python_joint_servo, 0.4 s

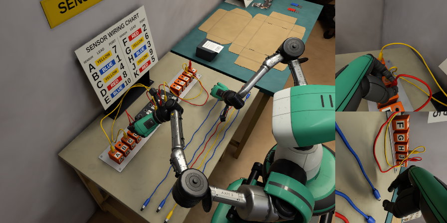R joints 147 43 -130 133 -121 98 -113, 483 -252 896, 1 -73 -69, 100 0 1, 10, tips 15 29 124, 15 64 126, 7 44 74, -10 40 66, -21 39 59. L joints 122 33 -102 89 49 -95 156, 710 201 963, 70 -4 -71, -6 -100 0, 2, tips 14 -36 124, 16 -59 126, 7 -45 63, -10 -43 55, -22 -42 50. Torso joints 132. Base. Camera 262 622 1805, 33 -53 -78, -84 -55 2
right.servo_j([2.572, 0.750, -2.263, 2.316, -2.113, 1.718, -1.964])
right.gripper.move(0.010)
right.move_thumb(0.015, 0.029, 0.124)
right.move_index(0.015, 0.064, 0.126)
right.move_middle(0.007, 0.044, 0.074)
right.move_ring(-0.010, 0.040, 0.066)
right.move_little(-0.021, 0.039, 0.059)
left.servo_j([2.138, 0.573, -1.786, 1.554, 0.850, -1.656, 2.723])
left.gripper.move(0.002)
left.move_thumb(0.014, -0.036, 0.124)
left.move_index(0.016, -0.059, 0.126)
left.move_middle(0.007, -0.045, 0.063)
left.move_ring(-0.010, -0.043, 0.055)
left.move_little(-0.022, -0.042, 0.050)
torso.move(0.132)
base.move(0.000, 0.000, 0.000)

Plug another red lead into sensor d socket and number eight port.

right.servo_j([2.570, 0.749, -2.265, 2.314, -2.110, 1.719, -1.965])
right.gripper.move(0.009)
right.move_index(0.015, 0.065, 0.126)
right.move_middle(0.007, 0.043, 0.074)
left.gripper.move(0.000)
left.move_thumb(0.016, -0.046, 0.121)
left.move_index(0.017, -0.049, 0.123)
left.move_middle(0.006, -0.045, 0.063)
left.move_little(-0.021, -0.042, 0.050)
